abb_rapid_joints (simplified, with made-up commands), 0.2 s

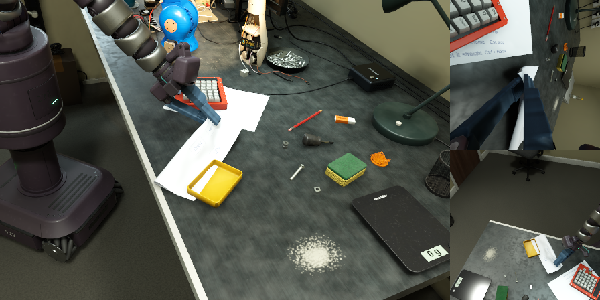R joints -5 13 17 25 -10 -2 63, 764 -22 54, 73 12 -67, 67 11 74, 2. Torso joints 17. Camera 1069 -870 713, -23 73 -65, 93 36 8
MoveAbsJ [-5.3,13.4,17.2,25.1,-9.8,-2.3,62.9], v10, fine, tool0;
g_MoveTo 1.6;
Set_torso [17.2];

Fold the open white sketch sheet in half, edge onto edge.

MoveAbsJ [-4.0,13.4,13.9,25.5,-5.6,-3.2,65.5], v80, fine, tool0;
g_MoveTo 0.0;
